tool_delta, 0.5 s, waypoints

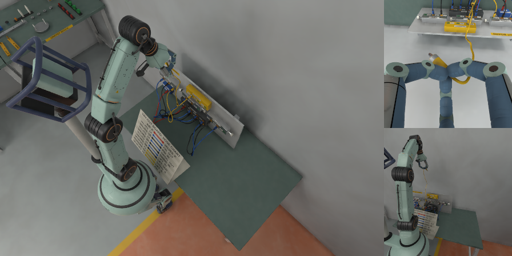R -108 750 617, 31 93 17, -27 -9 96, 2, tips 0 -9 129, 8 2 133, -9 1 133. Base. Camera 2278, -2 90 43, 100 2 0

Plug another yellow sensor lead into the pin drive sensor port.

R439368501552491456498t500503499i487496490m514496490 B500500500
